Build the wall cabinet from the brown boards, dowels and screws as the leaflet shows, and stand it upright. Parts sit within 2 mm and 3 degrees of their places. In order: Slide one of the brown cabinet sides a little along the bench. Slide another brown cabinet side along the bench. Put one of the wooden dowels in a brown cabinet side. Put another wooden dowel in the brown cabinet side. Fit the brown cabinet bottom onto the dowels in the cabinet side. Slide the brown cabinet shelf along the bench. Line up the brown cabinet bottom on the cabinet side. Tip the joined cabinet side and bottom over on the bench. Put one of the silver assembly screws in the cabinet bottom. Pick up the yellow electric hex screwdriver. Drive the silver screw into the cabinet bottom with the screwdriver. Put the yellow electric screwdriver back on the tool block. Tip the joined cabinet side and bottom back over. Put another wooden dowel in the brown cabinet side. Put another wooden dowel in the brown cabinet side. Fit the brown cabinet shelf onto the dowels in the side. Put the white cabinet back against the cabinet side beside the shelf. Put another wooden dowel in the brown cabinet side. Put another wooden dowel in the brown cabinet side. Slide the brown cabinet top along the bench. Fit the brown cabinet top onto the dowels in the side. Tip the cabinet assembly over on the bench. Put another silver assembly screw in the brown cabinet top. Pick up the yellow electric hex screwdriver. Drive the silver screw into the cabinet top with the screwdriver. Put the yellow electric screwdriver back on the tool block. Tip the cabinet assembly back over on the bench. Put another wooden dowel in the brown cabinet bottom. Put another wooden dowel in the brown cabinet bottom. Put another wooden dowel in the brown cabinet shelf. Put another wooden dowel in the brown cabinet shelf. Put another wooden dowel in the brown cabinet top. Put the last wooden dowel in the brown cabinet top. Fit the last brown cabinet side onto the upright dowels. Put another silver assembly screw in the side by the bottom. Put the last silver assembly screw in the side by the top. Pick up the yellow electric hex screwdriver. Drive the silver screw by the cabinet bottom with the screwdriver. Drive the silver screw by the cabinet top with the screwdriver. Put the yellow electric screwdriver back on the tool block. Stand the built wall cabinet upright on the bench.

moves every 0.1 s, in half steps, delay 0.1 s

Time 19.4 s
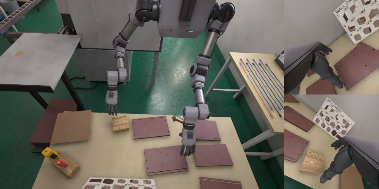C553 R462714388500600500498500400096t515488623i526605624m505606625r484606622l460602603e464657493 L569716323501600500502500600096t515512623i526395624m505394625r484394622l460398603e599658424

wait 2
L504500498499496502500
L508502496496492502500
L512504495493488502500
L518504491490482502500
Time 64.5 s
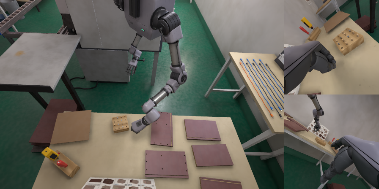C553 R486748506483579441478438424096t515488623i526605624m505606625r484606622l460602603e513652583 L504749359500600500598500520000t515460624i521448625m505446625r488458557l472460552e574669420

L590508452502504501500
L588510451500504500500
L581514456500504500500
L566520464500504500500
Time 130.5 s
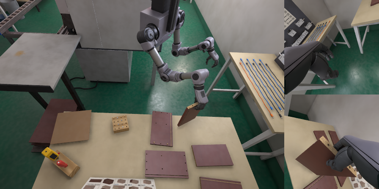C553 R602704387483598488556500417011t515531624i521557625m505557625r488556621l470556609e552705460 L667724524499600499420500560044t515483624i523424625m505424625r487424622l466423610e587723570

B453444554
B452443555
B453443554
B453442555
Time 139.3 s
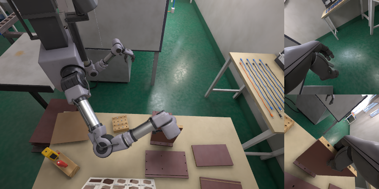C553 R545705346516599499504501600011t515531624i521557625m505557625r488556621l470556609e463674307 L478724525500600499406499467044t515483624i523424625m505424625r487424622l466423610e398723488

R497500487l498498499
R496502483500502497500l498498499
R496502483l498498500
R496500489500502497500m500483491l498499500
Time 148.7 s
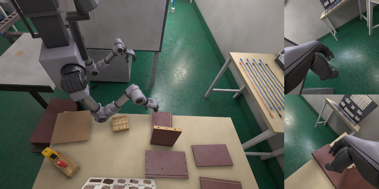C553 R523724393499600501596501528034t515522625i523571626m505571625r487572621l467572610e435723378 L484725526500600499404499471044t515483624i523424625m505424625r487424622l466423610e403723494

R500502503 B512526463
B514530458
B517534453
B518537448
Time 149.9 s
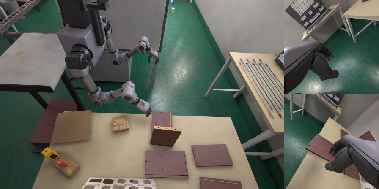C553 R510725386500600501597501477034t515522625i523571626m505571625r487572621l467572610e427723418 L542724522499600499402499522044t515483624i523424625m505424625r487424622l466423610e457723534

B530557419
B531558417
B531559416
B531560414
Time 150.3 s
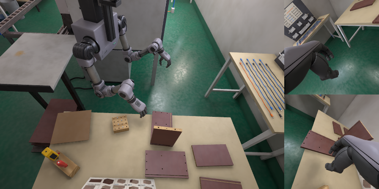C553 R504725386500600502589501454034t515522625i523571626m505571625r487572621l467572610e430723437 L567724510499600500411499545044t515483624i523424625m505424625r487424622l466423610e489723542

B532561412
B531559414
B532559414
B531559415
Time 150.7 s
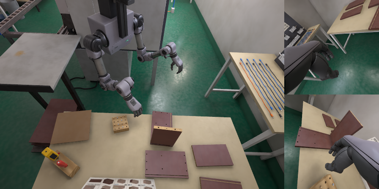C553 R496725387501600501574501432034t515522625i523571626m505571625r487572621l467572610e439723455 L590724490499600500426499567044t515483624i523424625m505424625r487424622l466423610e523723541

B531559417
B530558417
B530556419
R500498497 B529555421
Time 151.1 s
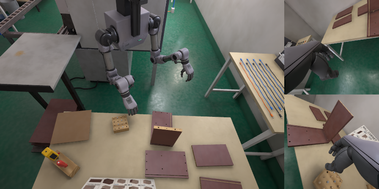C553 R490725390501600501554501416034t515522625i523571626m505571625r487572621l467572610e451723470 L607724466499600500445499583044t515483624i523424625m505424625r487424622l466423610e553723533

B527553424
B525551427
B525549429
B524547434
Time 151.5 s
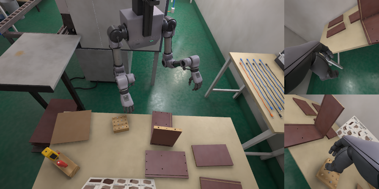C553 R485724394501600501534501406034t515522625i523571626m505571625r487572621l467572610e465723480 L615725442499600501465499594044t515483624i523424625m505424625r487424622l466423610e578723519

B522543439
B520540443
B518537447
B516534452
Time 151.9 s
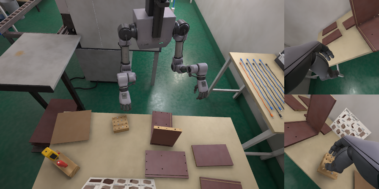C553 R482724397501600501517501401034t515522625i523571626m505571625r487572621l467572610e477723486 L619724421499600501482499598044t515483624i523424625m505424625r487424622l466423610e596723504

B515531457
B513527462
B511523467
B508519474
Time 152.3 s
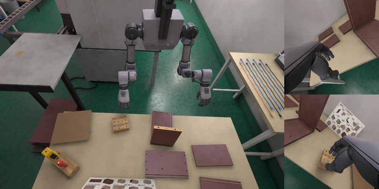C553 R480724400501600501504501400034t515522625i523571626m505571625r487572621l467572610e486723488 L619724406499600501495499600044t515483624i523424625m505424625r487424622l466423610e606723493

B507515479
B505511484
B503507490
hold
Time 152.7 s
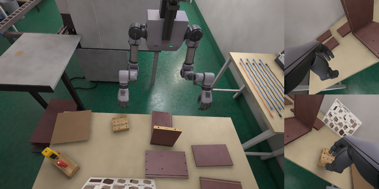C553 R479724401501600501498501400034t515522625i523571626m505571625r487572621l467572610e490723489 L618724400499600501501499600044t515483624i523424625m505424625r487424622l466423610e610723488

hold
hold
hold
hold
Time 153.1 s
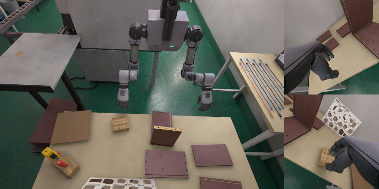C553 R479724402501600501498501400034t515522625i523571626m505571625r487572621l467572610e490723489 L618724400499600501501499600044t515483624i523424625m505424625r487424622l466423610e610723488

hold
hold
R512482486500494500500t500504500i500495500m500497500r500497500l501497500 L486480486500508500500t500497500i500503500m500503500r500504500l500501500
R527462471500486500500t500506500i499493500m500495500r500496500l501495500 L469460469500516500500t500493500i499506500m500506500r501507500l501504500
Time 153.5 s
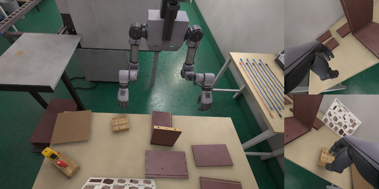C553 R480723401501600501500501400032t515523625i523570626m505570625r487571621l467572610e491722487 L617723399499600501503499600042t515482624i523425625m505425625r487425622l466423610e609723486

R539442454498482499500i499493500m500495500r500496500 L456442450499524502500t500490500i499509500m500509500r501510500l502508499
R542436449498478499500t500505500i500495500m500495500r500496500l501495500 L448434446499528502500t500490500i499510500m500510500r500505500l502509499
R547432450500476500500t500505499i500496499m500499500r500495500l501496500 L446428447499528502500t500496500i500502500m500501500r500504500l501507500
R547432450500476500500t502523492i499487496m500494498 L446428447500528500500t502478493i499512496m500505498r500504500l501506500
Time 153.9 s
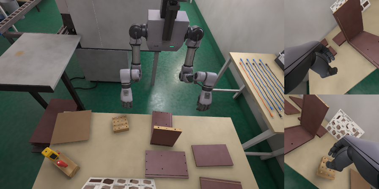C553 R489710391501600500515500401018t515530624i522562626m505565625r488565621l468565610e499716470 L607710388499600500522500598022t515472624i522435625m505435625r487433622l468433609e600716468

R548430449498476499500t500501500i500500499m500498500r500499500 L447428445498530499500t500501500i500502500m500502500r500503500l500501500
R547432448498476499500t501508498i500496499m500497499r500499500 L445430444497530500500t499502502i500501501m500503501r500502500l500502500
R548438446498476499500t499490503i501506502m500501501 L442436441499530502500t500495499i500502500m500501500r500501500
R552442444497476500500t499493502 L439444439499532502500t504466484i499517493m500508496
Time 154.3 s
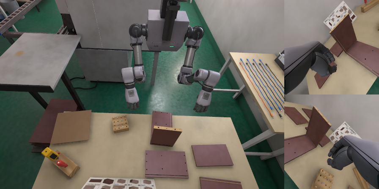C553 R499696379501600500533499405006t516539622i521558624m505562624r488563621l468564610e505705453 L594695376499600500543501590013t515466623i522439625m505437625r488437622l468436609e592703450

R554452441497474500500 L438456437499534502500t500502500i500499500m500500501
R560462435498470499500 L433466433499536502500t499514505i501493503m500498502
R561476434498468499500 L433480431499536502500
R562488432498468499500 L432492432497536503500i500498501
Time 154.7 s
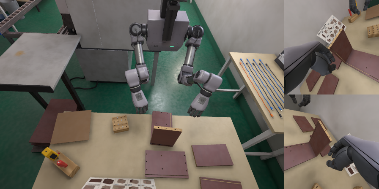C553 R511687366501600499552499415016t515531624i522562625m505562625r488563621l468564610e510693442 L580687362499600500565501576014t515466624i522438625m505438625r488437622l468436609e588690439

R563500431497468497500 L433502433496536502500
R565508429496468499500 L433510431496536502500
R563514431496470499500 L433514431497536500500
R562516432498470499500 L436514433497534500500
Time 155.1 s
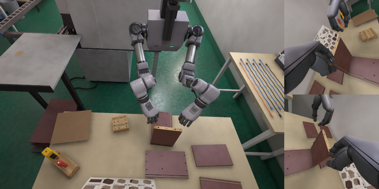C553 R525688350502600499571498430016t515531624i522562625m505562625r488563621l468564610e512681434 L565688347498600499584502555016t515468624i522438626m505438625r488437622l468436609e586676430

R552514442498474499500 L445512444497528503500
R536510457496482499500 L461510459497520503500
R521506478497490497500 L481508479499510502500
hold
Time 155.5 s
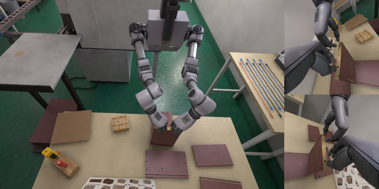C553 R534690341503600498581497441016t515531624i522562625m505562625r488563621l468564610e513670429 L556690339497600499591503541016t515468624i522438626m505438625r488437622l468436609e585659424

R498502499 L501504498497500500500
hold
hold
L500500500
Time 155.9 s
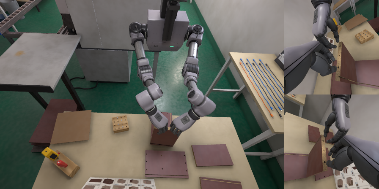C553 R533690341503600498581496441016t515531624i522562625m505562625r488563621l468564610e512670429 L557691338497600498591504540016t515468624i522438626m505438625r488437622l468436609e586660424

R500502500 L500502500
R500510500 L498510499
R498518499 L498518499
R498522499 L498520499
R500520500 L500520500
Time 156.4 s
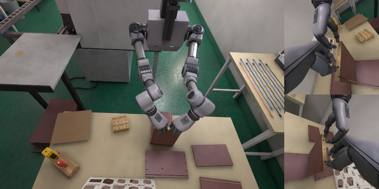C553 R533693341503600498581496441016t515531624i522562625m505562625r488563621l468564610e512671429 L556693338497600498591503541016t515468624i522438626m505438625r488437622l468436609e585660425

R499518502 L500518500
R500520503 L502520501
R499522504 L502522504
R498530509502500501500 L502530510t499501500
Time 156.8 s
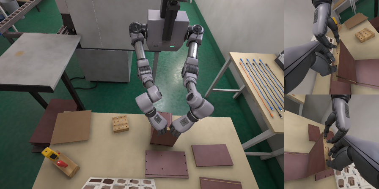C553 R533695340503600497581496441015t515532624i522562625m505562625r488563621l468564610e512673430 L556695338497600498591504541015t516468624i522438626m505438625r488437622l468436609e585662425

R498538512 L501538511
R501544511 L501544511t499503501
R500548513t500497501 L500548513
R500550516 L500550516t499504502
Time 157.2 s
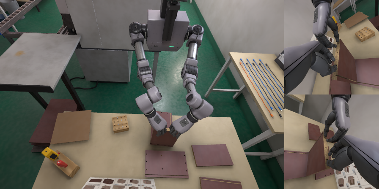C553 R533697340502600497581497441014t515533623i522562625m505562625r488563621l468564610e512674431 L557698338497600497591504541014t516466623i522438625m505438625r488437622l468436609e585664426

Rt500496502 Lt499505502
Rt500495502 Lt498506502
hold
Rt500494502 Lt498507503
Rt500493503 L501544517t498508503
hold
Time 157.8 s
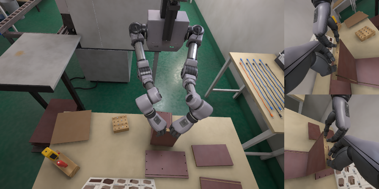C553 R532698340502600497581497441013t515534624i522562625m505562625r488563621l468564610e512675431 L557698337498600497591503541013t515465624i522438625m505438625r488437622l468436609e585665426

Rt500492503 Lt498509502
R500548518t499491503 L503548518t499510502
R499550520t499490502 L503552521
R498554522 L505554522t499511502
R498556522t499489502 L505556522t498513503
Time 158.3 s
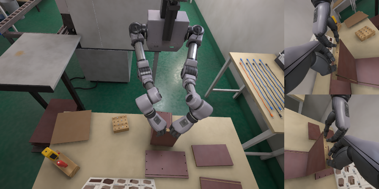C553 R532698340502600497581496441013t515534624i522562625m505562625r488563621l468564610e512675431 L557698338498600497591503541012t515465623i522438625m505438625r488437622l468436609e585666426

R498556522t499488503
Lt498514503
Rt498486503 Lt498515503
Rt498485503 Lt498516503
Rt498484503 Lt498517504
Rt498484503
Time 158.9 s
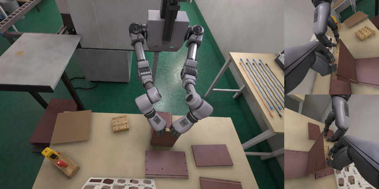C553 R532698340502600497581496441012t516535623i522562625m505562625r488563621l468564610e512676431 L557698338497600497591504541012t516465623i522438625m505438625r488437622l468436609e585666426

Rt497483503 Lt497518504
L503558521t496519503
R498558522t496483503 L503560521t495519502
R498560522 L505562522t495519502
Rt495482503 L505564522t494519502
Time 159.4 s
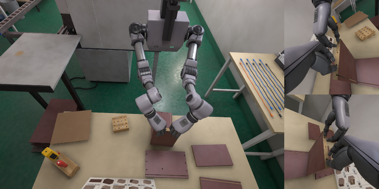C553 R532698340502600497581496441014t517534623i522562625m505562625r488563621l468564610e512676431 L557698338498600497591504541014t517467624i522438625m505438625r488437622l468436609e585666426

Lt494520503
Rt495481503 Lt496513503i500501500m500501500
Lt499496499i500506498m500503499
Rt495480503 Lt501485495i499510497m500505498
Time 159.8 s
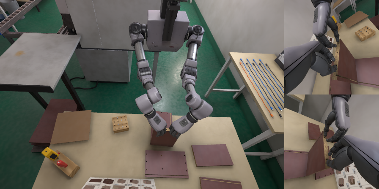C553 R532698340502600497581496441014t515534623i522562625m505562625r488563621l468564610e513676431 L557698338498600497591503541012t516465623i522439625m505439625r488437622l468436609e585666426

L504562524t501483494i499511496m500505498
Lt501486495
Lt501496499i500501501m500501500
Rt498497501i500497499m500498499 Lt500502501i500498502m500498501
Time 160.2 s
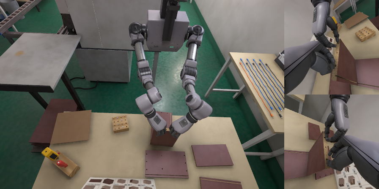C553 R533698340502600497581496441014t516533623i522562625m505562625r488563621l468564610e513676431 L556699338496600496591506541000t516455620i521446621m505443623r488437622l468436609e585668427

R496562523t500511497i499492497m500496498 L508556522t500505502i500497502m500497501
R499562523t501520493i499488496m500494498 L508558522t500507503i500495503m500497501
R505562522t501520492i499488496m500495498 L505562522t499508503
Rt501516494m500496499
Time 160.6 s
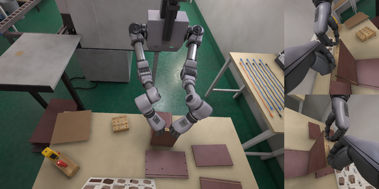C553 R532699341502600496580496441000t516544620i521552621m505557623r488563621l468564610e512677432 L556699338495600496591506541000t516456619i521447621m505440625r488437622l468436609e585668427

R505556522t501509497i500499500m500499500 L505564522t500504503i500496503
Rt501504499i500501501m500502501 Lt500499501i500498502m500502499
Rt500500501i500503502m500503501 Lt501493499i500501501m500503499
Rt500496502i500505503m500504501 Lt501495499i500500501
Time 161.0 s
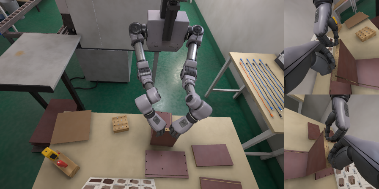C553 R532699340503600496580495441000t516544619i521552621m505557623r488563621l468564610e512677432 L556699337496600496591506541000t516456620i521447621m505442624r488437622l468436609e585667427

Rt500494503i501506503m500503501 Lt500498500i500499502m500501500
Rt500493503i501507503 Lt500502501i500498502m500498500
Rt500495503i500506503 L505562525t500506503i500495503m500497501
R503548521t501501501i500503502m500499499 L505556522t499508503
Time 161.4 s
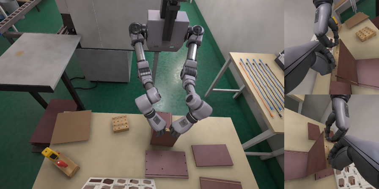C553 R532699340503600495581495441000t515543619i521553621m505560624r488563621l468564610e512677432 L556699338495600496591506541000t516456620i521447621m505441624r488437622l468436609e585668427

R503540518t502507499i500500501m500497499 L505546519
R504528514t502510498i500498501m500496499 L506534515t500506503
R506518508t502508498i500499501m500498500 L504522511t500503503i500496503
R506506502t501503499i500501501m500501500 L503510505t500503502i500496502m500501500
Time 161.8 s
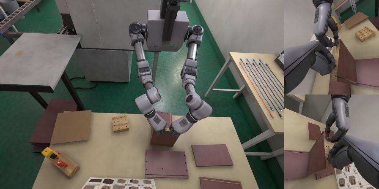C553 R532699341503600497581496441000t515544621i521552622m505557623r488563621l468564610e512676431 L556699338496600497591505541000t516457620i521446622m505440625r488437622l468436609e586665426

R506492500t501500501i500504502m500503501 L500496503t500504502i500496502
R504472498t501497501i500505502 L500474500t500505502i500495502m500499500
R503454497t500487504i501507502m500504502 L498454496t499505501
R500454497 L500452494t499508502i500495501m500497501
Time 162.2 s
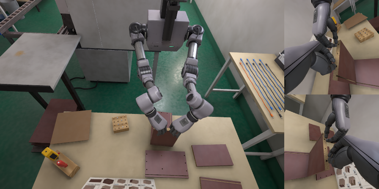C553 R533693341503600498581497441004t516540622i521559624m505560625r488563621l468564610e512671429 L556694338497600498591504541006t516462623i521441625m505440625r488437622l468436609e586661425

R500476500 L500476500
hold
hold
hold
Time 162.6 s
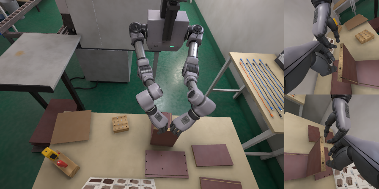C553 R533690341503600498581497441016t515531625i522562625m505562625r488563621l468564610e512670429 L556690338497600498591504541015t515468624i522438625m505438625r488437622l468436609e585659424

R500494497 L501494498
R498490499 L500488500
R498492499
L500498500
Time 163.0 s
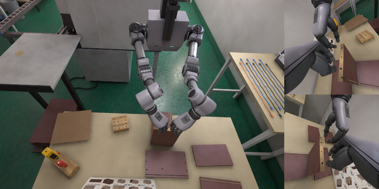C553 R533688340503600498581497441016t515531625i522562625m505562625r488563621l468564610e512669428 L556688338497600498591504541016t515468624i522438625m505438626r488437622l468436609e585658424

hold
hold
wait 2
R500504500
L500504500
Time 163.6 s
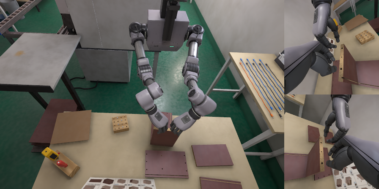C553 R533688340503600498581497441016t515531625i522562625m505562625r488563621l468564610e512669428 L556688338497600498591504541016t515468624i522438625m505438626r488437622l468436609e586658424

hold
hold
hold
B504501498
B515505492
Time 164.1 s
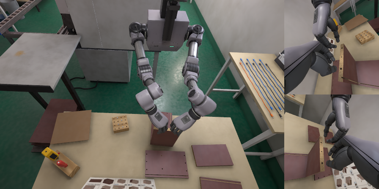C553 R533689340503600498581497441016t515531625i522562625m505562625r488563621l468564610e512669428 L556689338497600498591504541016t515468624i522438625m505438626r488437622l468436609e586658423

B530509485
B542513479
B550515475
R501500498 B552516474
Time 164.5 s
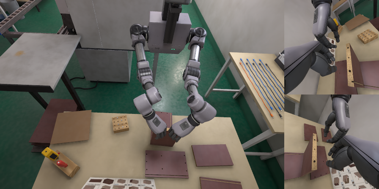C553 R528689328503600498578497437016t515531625i522562625m505562625r488563621l468564610e512669414 L552689324497600498593504536016t515468624i522438625m505438626r488437622l468436609e585658405

B546514477
B535511482
B519506490
hold
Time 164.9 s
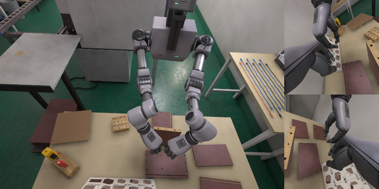C553 R522688311503600498574496433016t515531625i522562625m505562625r488563621l468564610e511669400 L545688306497600498595503530016t515468624i522438625m505438626r488437622l468436609e583658388

hold
hold
hold
hold
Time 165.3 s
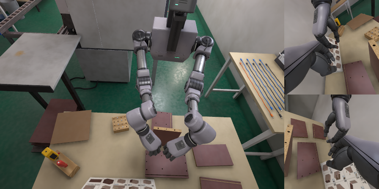C553 R522689311502600498574497432016t515531625i522562625m505562625r488563621l468564610e511669401 L544689306497600499595504530016t515468624i522438625m505438626r488437622l468436609e583658388

hold
hold
L522516502501490498500t500504500i500497500m500497500r500497500l499497500
L547534503504480498500t500507500i501493500m500493500r499493500l499494500
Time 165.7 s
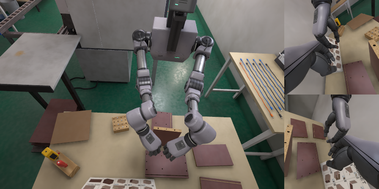C553 R522689311502600498574497432016t515531625i522562625m505562625r488563621l468564610e511669401 L545689306497600499595503531016t515468624i522437625m505437626r488437622l468436609e583661389

L567550507505474497500t500510500i501491500m500491500r499491500l498491500
L579556509505470497500t500511500i501489500m500489500r499490500l498490500
L583562510505466497500t500511500i501489500m500489500r499490500l498490500
L584562508507466495500t500511500i501489500m500489500r499489500l498490500
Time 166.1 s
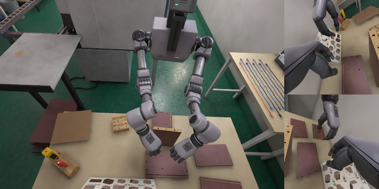C553 R522689311503600498574497432016t515531625i522562625m505562625r488563621l468564610e511669401 L560700308499600502587500550039t515480624i523426625m505426626r487426622l466425609e590677393

L583558507507466495500t500511500i501490500m500489500r499489500l498491500
L583558507505466497500t500511500i501490500m500490500r499489500l499493500
L582560508505466497500t500511500i501489500m500489500r499489500l499493499
L583562510507466495500t500511500i501489500m500489500r499489500l498493498
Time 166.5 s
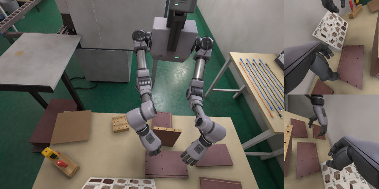C553 R522689311503600498574497432016t515531625i522562625m505562625r488563621l468564610e511669401 L578712309500600506571495570067t515494624i524412625m505412626r486412622l464413609e598689398

L583558507505468494500t500512500i501489500m500489500r499490500l498490496
L583558507505468494500t500511499i501490500m500490500r499490500l498490495
L583560507505466497500t500509498i501492499m500491499r499491500l498491496
L582560508505466497500l499496498
